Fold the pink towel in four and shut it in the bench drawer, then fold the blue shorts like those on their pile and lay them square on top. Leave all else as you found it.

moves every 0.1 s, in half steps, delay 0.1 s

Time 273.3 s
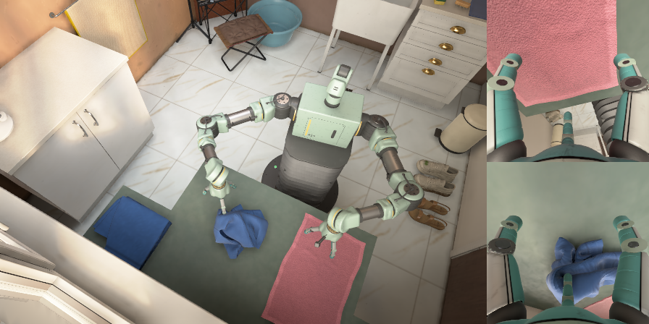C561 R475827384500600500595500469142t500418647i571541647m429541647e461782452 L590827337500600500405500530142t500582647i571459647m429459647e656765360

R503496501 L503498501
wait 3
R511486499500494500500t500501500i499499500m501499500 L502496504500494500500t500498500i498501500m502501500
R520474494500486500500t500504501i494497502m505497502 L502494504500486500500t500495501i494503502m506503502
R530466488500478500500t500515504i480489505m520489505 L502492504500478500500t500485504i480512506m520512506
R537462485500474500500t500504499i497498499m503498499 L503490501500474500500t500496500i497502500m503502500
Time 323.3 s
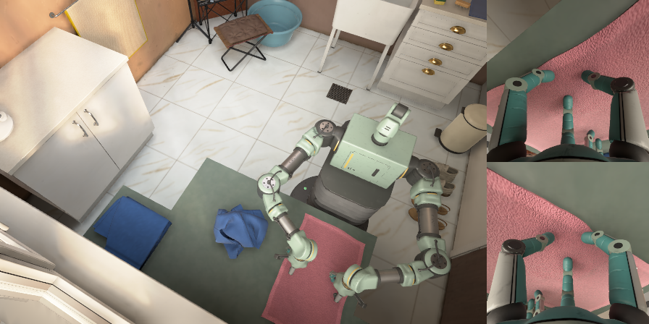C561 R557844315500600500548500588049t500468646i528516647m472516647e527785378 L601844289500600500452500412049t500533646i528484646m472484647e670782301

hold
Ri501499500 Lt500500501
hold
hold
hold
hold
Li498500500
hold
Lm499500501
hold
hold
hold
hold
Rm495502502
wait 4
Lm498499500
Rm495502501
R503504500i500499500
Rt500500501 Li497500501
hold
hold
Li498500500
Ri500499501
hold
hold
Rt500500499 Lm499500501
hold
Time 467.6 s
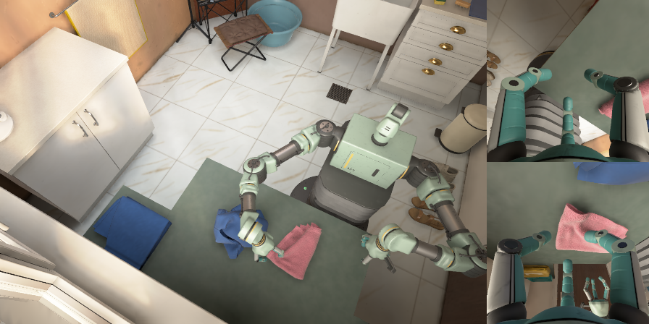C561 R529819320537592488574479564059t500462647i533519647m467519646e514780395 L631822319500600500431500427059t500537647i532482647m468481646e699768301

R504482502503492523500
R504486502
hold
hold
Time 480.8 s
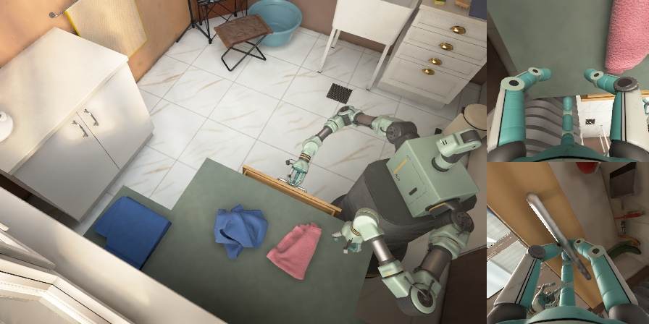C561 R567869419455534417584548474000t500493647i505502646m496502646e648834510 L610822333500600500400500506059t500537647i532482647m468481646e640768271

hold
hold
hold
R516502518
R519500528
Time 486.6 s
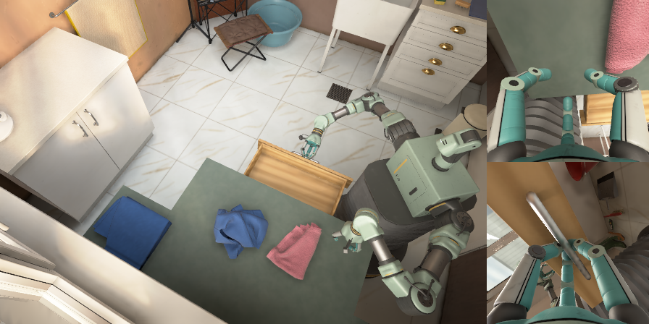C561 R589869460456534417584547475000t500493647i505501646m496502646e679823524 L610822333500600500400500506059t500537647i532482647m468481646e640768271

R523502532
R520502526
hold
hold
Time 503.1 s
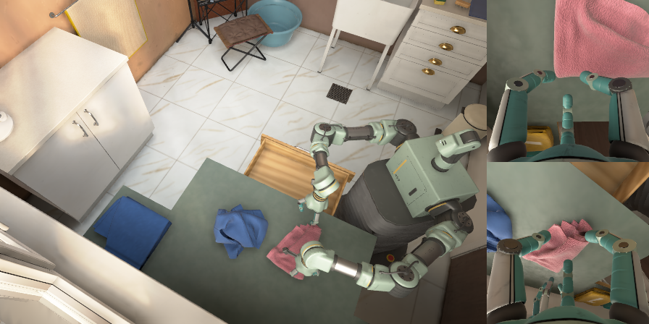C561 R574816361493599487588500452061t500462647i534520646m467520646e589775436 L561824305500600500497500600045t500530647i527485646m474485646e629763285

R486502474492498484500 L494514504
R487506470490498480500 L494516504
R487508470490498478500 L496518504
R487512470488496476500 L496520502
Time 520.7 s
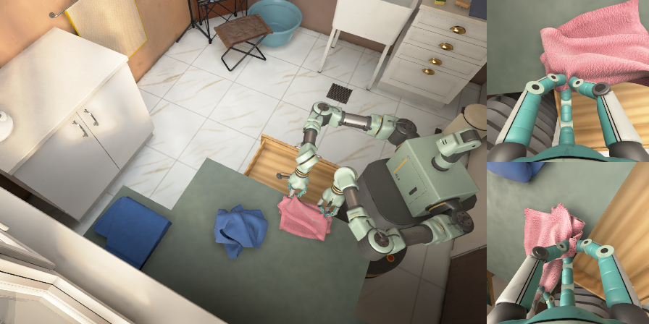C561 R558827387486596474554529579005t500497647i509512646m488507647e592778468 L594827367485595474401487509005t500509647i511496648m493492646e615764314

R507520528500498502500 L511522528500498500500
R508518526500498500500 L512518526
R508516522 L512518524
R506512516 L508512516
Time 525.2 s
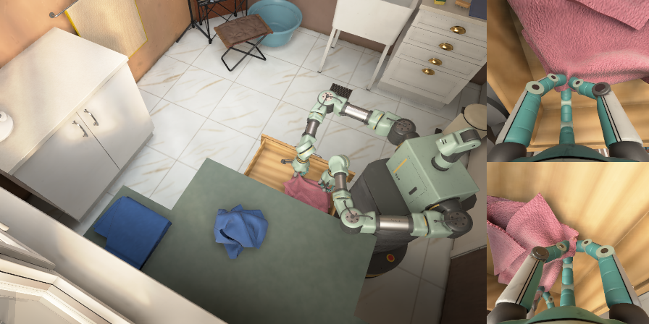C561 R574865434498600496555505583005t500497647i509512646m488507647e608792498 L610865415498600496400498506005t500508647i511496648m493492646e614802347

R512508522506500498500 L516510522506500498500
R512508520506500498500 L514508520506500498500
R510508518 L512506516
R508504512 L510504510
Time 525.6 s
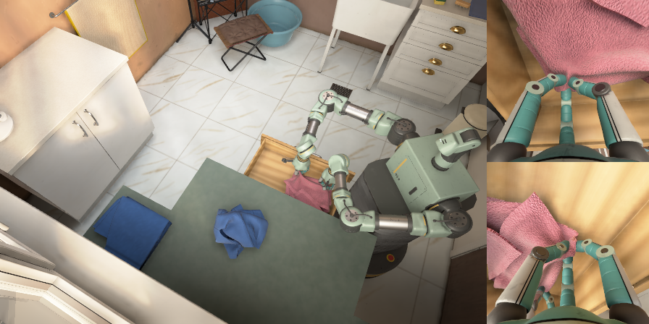C561 R576867438500600499555501583005t500497647i509512646m488507647e609792499 L612867419499600499400499506005t500508647i511496648m493492646e615805349

hold
hold
hold
hold
Rt500524481i474478476m533481472 Lt500475483i467517472m527519475
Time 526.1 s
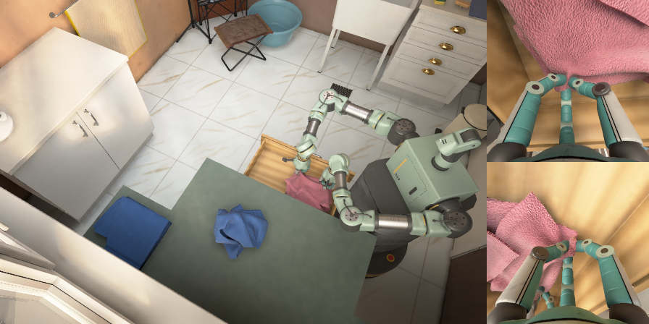C561 R577868440500600500555500583005t500497647i509512646m488507647e610792500 L613868420499600500400499505005t500508647i511496648m493492646e615806350

Rt500504493i490487490m516491488 Lt500493492i484506487m510510489
Rt500482499i511499499m494504497 Lt500515499i507493497m488497499
Rt500478500i518505502m485510500 Lt500522500i516488499m480492501
Rt500473501i520508503m484513501 Lt500524502i517486501m478490502
Rt500483501i513507502 Lt500514501m485492502
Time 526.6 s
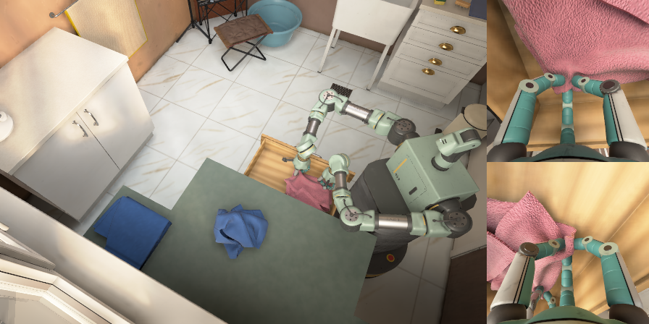C561 R577868440500600500555500583029t500479646i520512646m480511646e610792500 L613868420500600500400500506031t500525646i520489645m481489646e615806350

Rt500493500i505502500m495503500 Lt500504501i505497501m495497501
Lt500499500
Ri498499500m502499500 Lt500496499i494504498m506503498
Rt500506499i492496498m508495498 Lt500490497i486508495m514508495
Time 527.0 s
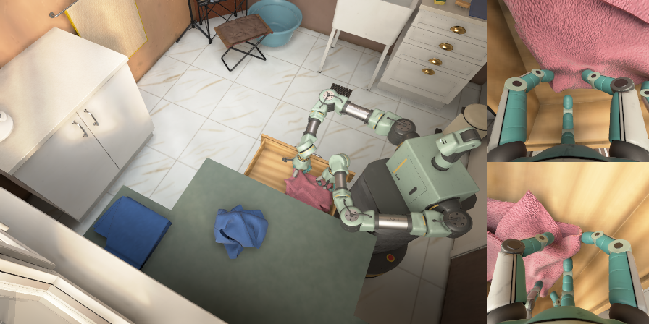C561 R577868440500600500555500584049t500467646i528516647m472516646e610792500 L613868420500600500400500506050t500533647i528484647m472484647e615806350

Rt500511497i486492495m514492495 Lt500488496i484509494m516509494
Rt500512496i484491494m515491494 Lt500492498i491505497m509505497
Rt500507498i492495497m508495497 Lt500498500i498501500m502501500
Rt500491503i511506504m489506504 Lt500501502i502499503m498499503
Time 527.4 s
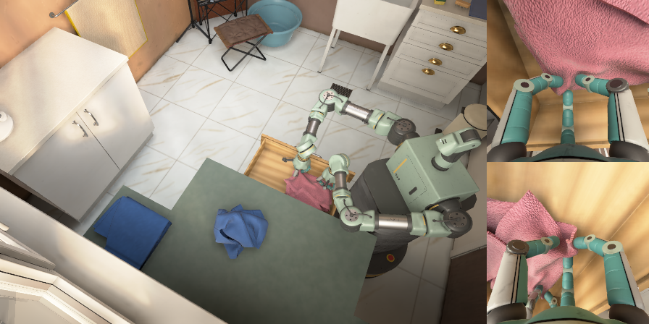C561 R577868440500600500555500584021t500478643i514508642m485509642e610792500 L613868420500600500400500506021t500521643i515492642m485492642e615806350

Rt500489504i516509506m485509506 Lt500502502i503498503m497498503
Ri514508504 Li503498502m497498502
R502496498i505503501m495503501
R502496496 Li501499501m499499501
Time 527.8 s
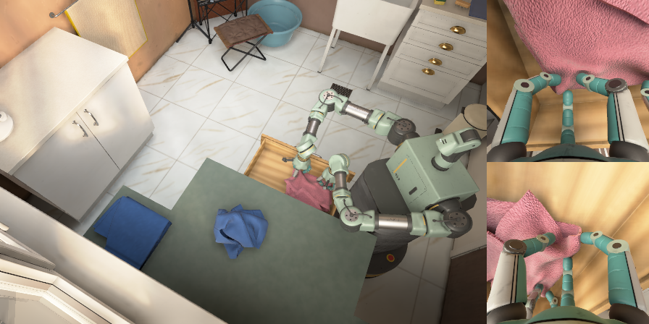C561 R577868440500600500555500584049t500468647i529516647m471516647e610792500 L613868420500600500400500506028t500523645i518489645m482490645e615806350

Rm501500500 Lt500501501i501499501m499499501
Ri499500500m501500500
Li501500501
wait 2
R502486498t500499500m499500500 L502484500i501500500m499500500
R502474500t500498500i502501500m498501500 L502470500t500502500i502499500m497499500
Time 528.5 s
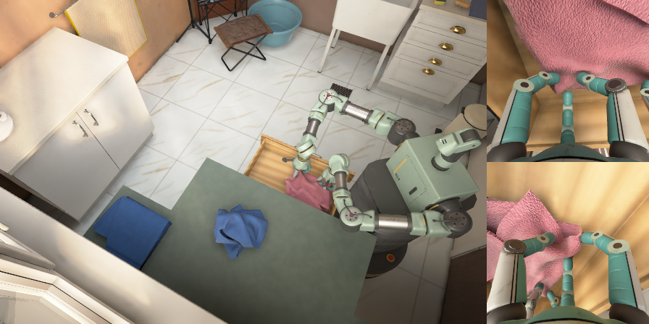C561 R577868440500600500555500584048t500468647i528516647m472516647e609792500 L613868420500600500400500506031t500524646i520488646m481489646e615806350

R502460500 L502456500t500508500i508495500m491495500
R502450500t500498500 L502448498t500504500i505497500m495497500
R502446498i501501500 L504440498t500508500i508495500m492495500
R502442498i501501500m499501500 L504434496t500504500i504498500m496498500
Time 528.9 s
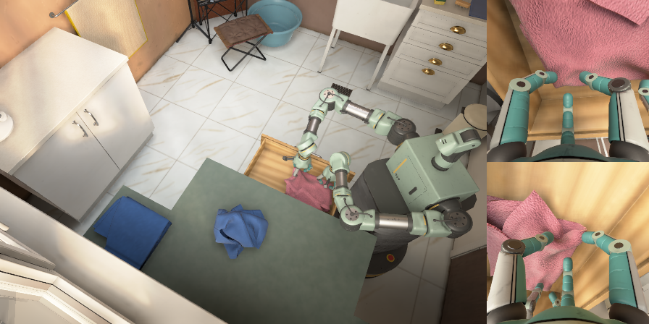C561 R577862440500600500555500584052t500466647i529517647m471517647e610789501 L613862420500600500400500506043t500530646i525485646m475486646e614801350

R500440494t500499500 L504430494t500505500i504498500m495497500
R496438490i501501500 L504428492i503499500
R494440482 L504428488i502499500
R490440476 L506430484
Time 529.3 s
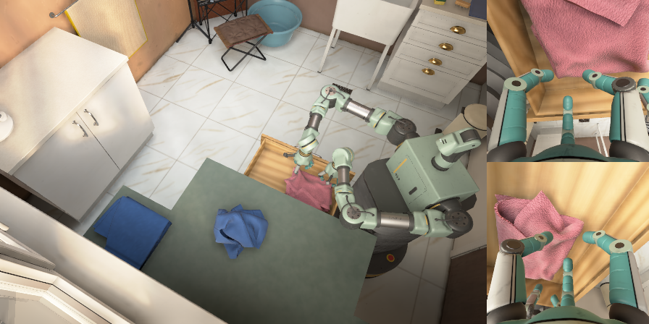C561 R576854439500600500555500584054t500465647i530518647m470518647e609785501 L613852420500600500400500506053t500535646i530483647m470483646e613795350

R488444474 L508434482
R487450472t500499500i501500500m499500500 L508440482t500501500i501499500
R488456474 L508446484e496472486
R490464476 L508454484e498482492
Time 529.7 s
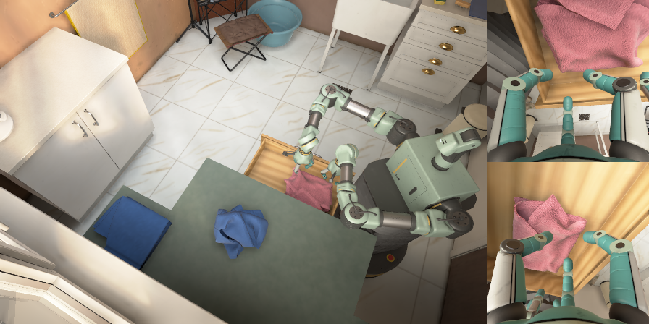C561 R574845435500600500555500584055t500465647i531518647m470518647e607781498 L614842417500600500400500506055t500536646i531482647m469482646e612788348

R492474484 L506468488e498486490
Le500494498
hold
R502496498
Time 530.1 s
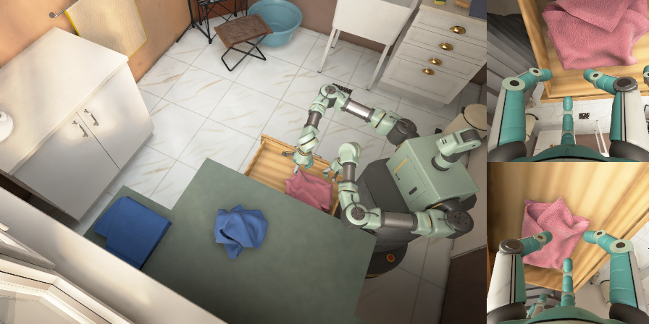C561 R573841432500600500555500584056t500464647i531518647m469518647e605779495 L615836415500600500400500505057t500536646i531482647m469482646e611785346

hold
hold
hold
R500498498500506500500
R498498496500514500500t500501500i499500500m501500500
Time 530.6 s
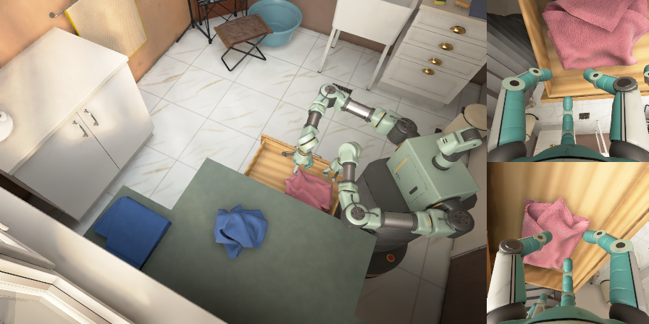C561 R573841432500600500555500584056t500464647i531518647m469518647e605778495 L615836415500600500400500506057t500536646i531482647m469482646e611785346

R496498496500520500500
R494498494500524500500t500502499i498499499m502499499
R494500494500528500500t500501500i499499500m501499500
R494502492500532500500t500501499i498499499m502499499
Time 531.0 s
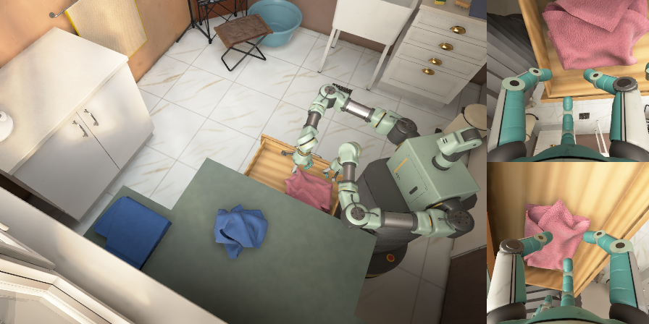C561 R572841432500600499564500577053t500465646i530518647m470517647e604779494 L615836415500600500400500506057t500536646i531482647m469482646e611785346

R492504492500534500500t500501500i499499500m501500500
R492504492500536500500m501499500
R492508492500538500500t500504500i495497499m505497499
R492510492502540500500t500502500i499499500m501499500
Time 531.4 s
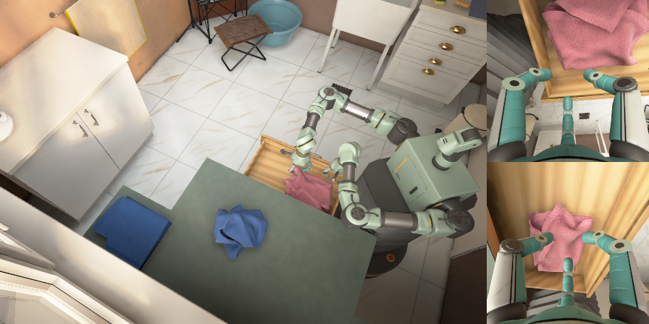C561 R570842431500600499575500566051t500466646i529517646m471517647e604780493 L615836415500600500400500506057t500536646i531482647m469482646e611785346

R492512492502540500500t500504499i494497498m506496498
R492514492500542500500t500500501i500500501m500500501
R492518492500542500500
R494520492500544500500t500499501i501501501m499501501
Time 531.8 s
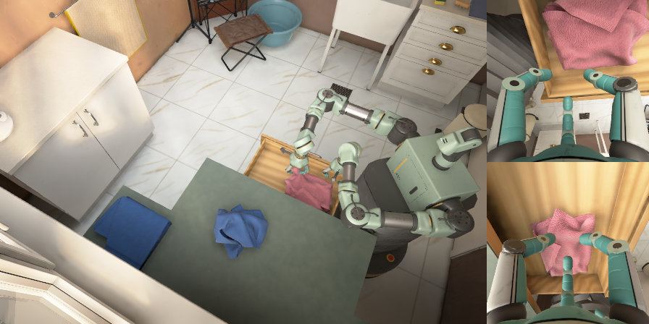C561 R569845430501600500589500545043t500469646i525515646m475515646e602783491 L615836415500600500400500506057t500536646i531482647m469482646e611785346

R492522492500542502500t500501500m499500500
R494522492500542502500t500502499i499499499m502499499
R494524490500542502500i499499500m501500500
R496526490500542500500m501500500
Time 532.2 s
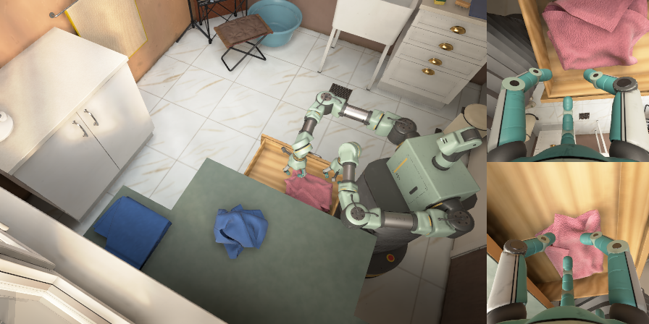C561 R567849429500600499598500522043t500470647i526515646m474515646e602787490 L615836415500600500400500506057t500536646i531482647m469482646e611785346

R494526490500540500500t500504499i495497499m505497499
R494528492500538500500t500501500i499499500m501499500
R496530494500536500500t500504499i495497498m505497498
R498534494500534500500t500498501i501501501m499500501
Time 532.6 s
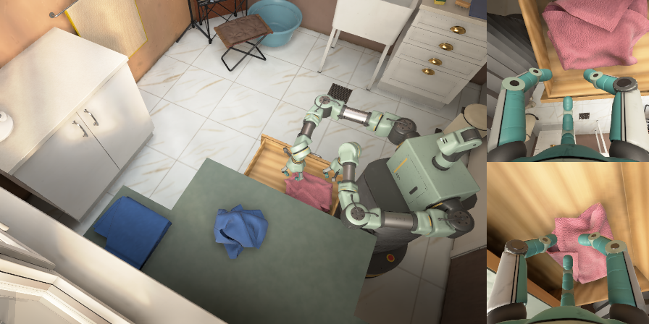C561 R566853427500600499600500502038t500473646i523513646m477513646e601790488 L615836415500600500400500506057t500536646i531482647m469482646e611785346

R498540494500532500500t500500501i501501501m499501501
R498546494500530500500t500499501i501501501m499501501
R498546494500526500500m499500500
R500542494500522500500
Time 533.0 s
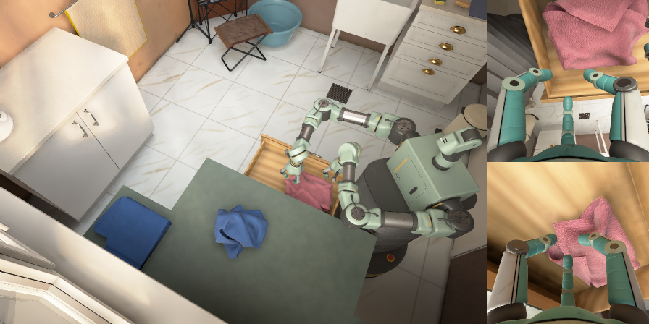C561 R565860427500600499598499482038t500472647i523514647m477514647e601796486 L615836415500600500400500506057t500536646i531482647m469482646e611785346

R500528496500516502500
hold
hold
hold
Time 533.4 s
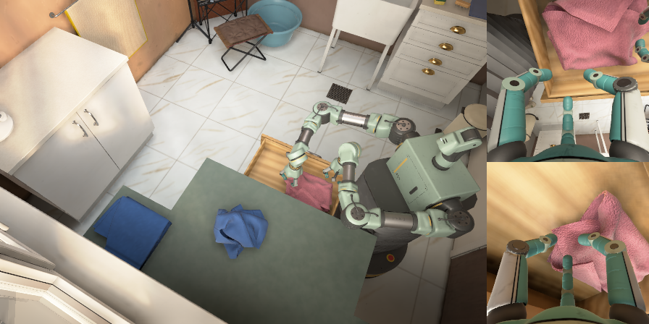C561 R565865426500600499597500474038t500472647i523514647m476513646e602799486 L615836415500600500400500506057t500536646i531482647m469482646e611785346

hold
R504502498
R504508498
R504516498
R504520498
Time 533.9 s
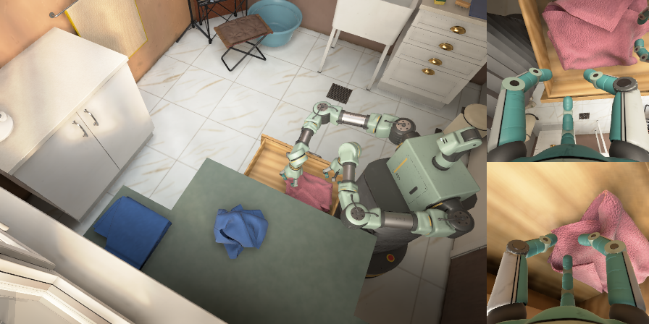C561 R565866426500600499596500473038t500472647i523514647m476513646e602800486 L615836415500600500400500506057t500536646i531482647m469482646e611785346

R504522498
R506522498
R506520498
R504516498
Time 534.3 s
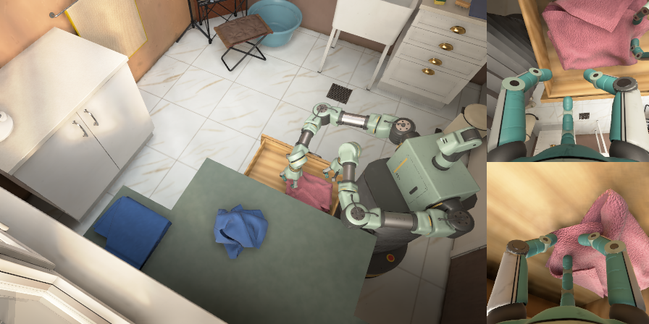C561 R565870426500600499596500473038t500472647i523514647m476513646e602802486 L615836415500600500400500506057t500536646i531482647m469482646e611785346

R504510500m500501500
hold
Rm499502501
Rm499503502
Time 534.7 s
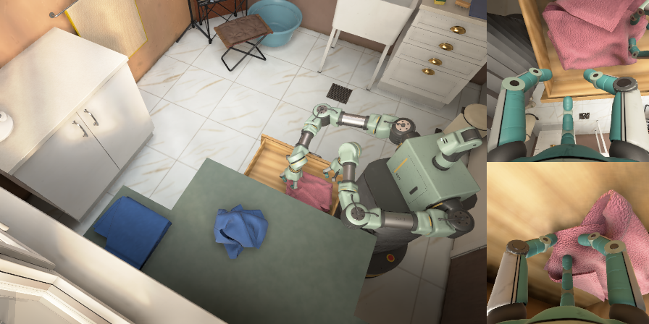C561 R566872426499600499596500474038t500472647i523513646m477512645e603803485 L615836415500600500400500506057t500536646i531482647m469482646e611785346

Ri501500500
hold
Rt500505500i496498500m503499501
Rm504499501
Rt500505500i496498500
Rt500505500i496498500m505498500
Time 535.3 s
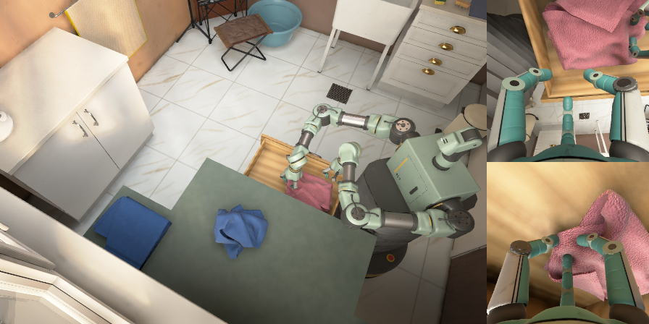C561 R566872426500600499596500474031t500477647i520512647m479511647e603803486 L615836415500600500400500506057t500536646i531482647m469482646e611785346

Rt500505500i496497500m505498500
Rt500505500i496497500m505498500
Rt500505500i495497500m501500500
Rt500506500i495497500m500501500
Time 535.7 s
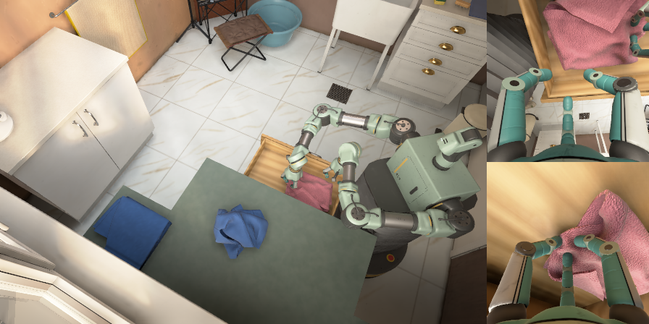C561 R566872426500600498596500474023t500482647i517509647m481510647e603803486 L615836415500600500400500506057t500536646i531482647m469482646e611785346

Rt500506500i495497500
Rt500506499i494497499
Rt500507499i494497499
Rt500507499i493496499
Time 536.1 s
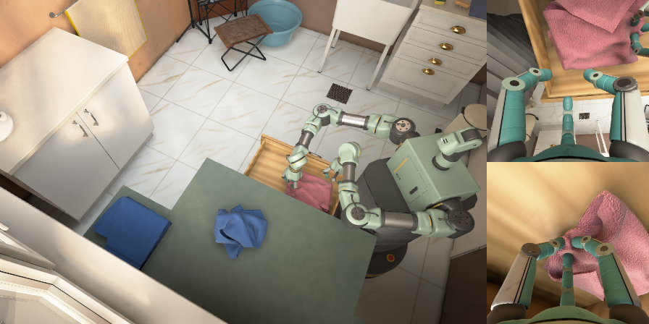C561 R566872426500600499596500474018t500487647i513508648m480511647e603803486 L615836416500600500400500506057t500536646i531482647m469482646e611785346

Rt500506499
Rt500507499i493496499
Rt500505499i497498498
Rt500513493i483489489m514492493
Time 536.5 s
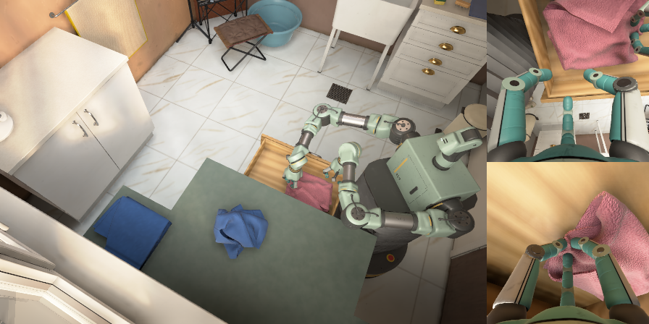C561 R566872426500600499596500474014t500491648i511507649m480511647e603803486 L615836415500600500400500506057t500536646i531482647m469482646e611785346

Rt500523484i470482476m528484483
Rt500530477i463477465m535480473
Rt500529479m531483476
Ri464477467
Rm529484478
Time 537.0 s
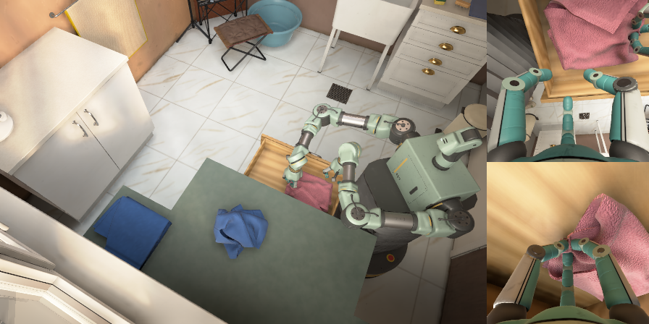C561 R566872426500600499596500474006t500494646i509508647m487507644e603803486 L615836415500600500400500506057t500536646i531482647m469482646e611785346

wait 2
R506496502 L500498496500506500500t500499500i499500500
R510490506 L496498492500514500500
R514484512 L494498488500520500500t500496499i495503499m505503499
R516480514 L492498488500522500500t500499500i499501500m501500500
R520478516 L492498486500526500500t500496500i495503499m504502500
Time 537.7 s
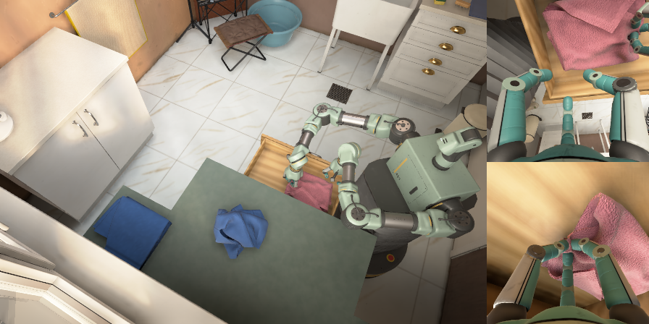C561 R566871427500600499596500474005t500494646i509508647m487507644e603802487 L614836415500600500401500511054t500535646i530482646m470483646e611785345

R522476518m528484477 L490498486500528500500t500501500i500501500m499500500
R524478520 L486500484500530500500t500500501i501500501m499500501
R526480522 L484500484500532500500i501499501m499500501
R530484525 L484500484500532500500t500499500
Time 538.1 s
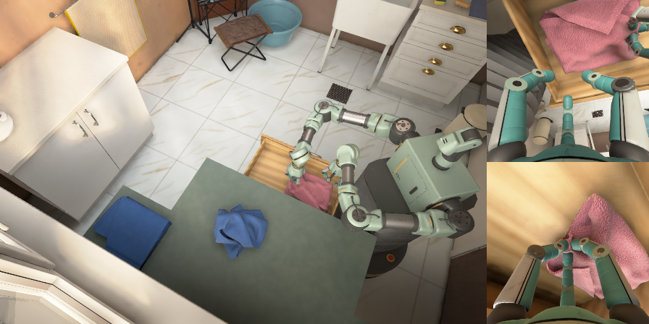C561 R570868430500600499596500474005t500494646i509508647m488507644e605800492 L612836412500600500404500528051t500534647i529484647m471484646e611783342

R534486525 L482500486500534500500i498501500m501500500
R536486527 L480502486500536500500i499501500
R538486527 L478502486500538500500
R536484525 L476504486502540502500t500496499i495503498m506503498
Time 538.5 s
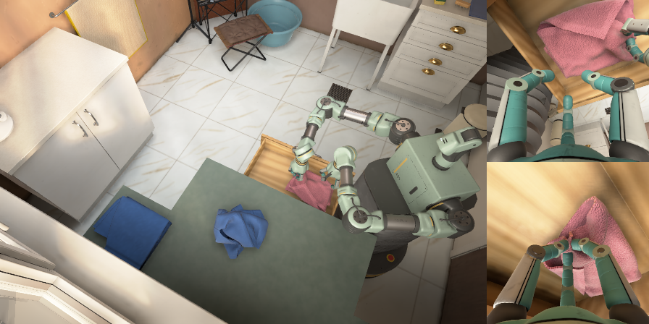C561 R575866434500600499596500474005t500494646i509508647m488507644e609799497 L609837410500600500411501546049t500533646i528484647m471483647e611781340

R532482525498500500500 L476502486502540502500t500498500i499501500m502501500
R530476523496500500500 L476504486500540502500t500495499i493504498m506504498
R526474520494500500500 L474504486500540500500t500500501i501500501m500500501
R526470520494500500500 L474506488500540500500t500497499i496502499m504502499
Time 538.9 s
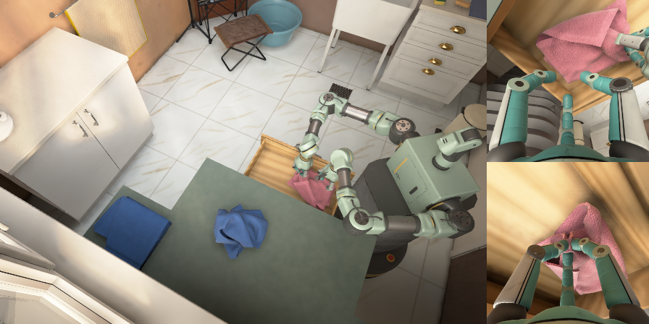C561 R579864438499600498596500474005t500494646i509508647m488507644e612798501 L605838408500600500422500562043t500530646i525486646m475485646e611779338

R524468518492500500500 L472506489500542500500t500501501i501499501m499499501
R522466516492500502500 L468510489500542500500i501499501
R520466514 L466512491500542500500i501499501m499500501
R518466512494500502500 L462516491500540500500t500499500i501499500e500508502
